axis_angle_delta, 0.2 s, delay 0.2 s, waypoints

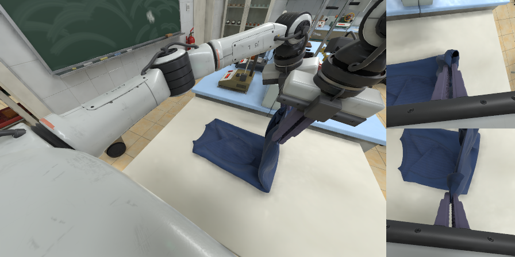R 454 -37 1067, 13 8 -99, 4 -100 -7, 6. L 657 -43 1047, 26 -36 -90, -7 -93 35, 7. Base. Head 32 46. Camera 138 43 1334, 59 37 -72, 53 -85 0

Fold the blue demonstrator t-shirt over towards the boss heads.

right position: -0.1 1.1 -0.5; rotation: 0.00 0.10 0.99 0.7; gripper: 0.7
left position: -0.1 1.1 -0.5; rotation: 0.38 0.11 0.92 0.5; gripper: 0.8
base: 0.0 0.0 0.0
head: -0.6 0.0
